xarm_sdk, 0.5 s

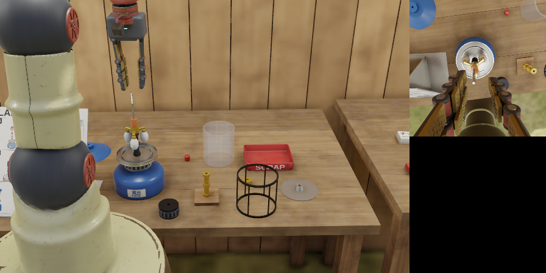R 601 -23 338, 1 -1 -100, -4 -100 1, 33. Base. Camera -600 -268 825, 88 4 -48, 4 -100 -1
arm.set_servo_cartesian([600.5, -23.3, 338.4, 179.3, -0.8, -2.5])
arm.set_gripper_position(210)
base.move(0.0, 0.0, 0.0)

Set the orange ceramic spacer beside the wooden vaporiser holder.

arm.set_servo_cartesian([596.3, -16.3, 337.8, 179.7, -0.4, -2.4])
